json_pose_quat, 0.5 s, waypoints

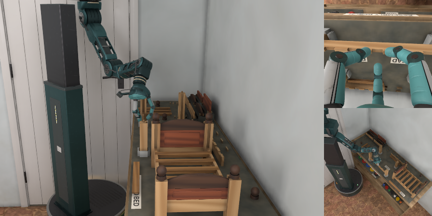R -22 -542 118, 4 -13 -99, 95 30 0, 33, tips 0 -25 152, 22 12 152, -21 12 152. Base. Camera -925 -1512 580, 70 65 -30, 69 -73 2
{"arm": {"position": [-0.022, -0.542, 0.118], "rotation": [0.057, 0.588, 0.806, -0.041], "gripper": 0.033, "thumb": [0.000, -0.025, 0.152], "index": [0.022, 0.012, 0.152], "middle": [-0.021, 0.012, 0.152]}, "base": [0.000, 0.000, 0.000]}

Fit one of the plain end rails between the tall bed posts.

{"arm": {"position": [0.166, -0.519, 0.166], "rotation": [0.150, 0.415, 0.887, -0.137], "index": [0.021, 0.013, 0.152], "middle": [-0.022, 0.013, 0.153]}}
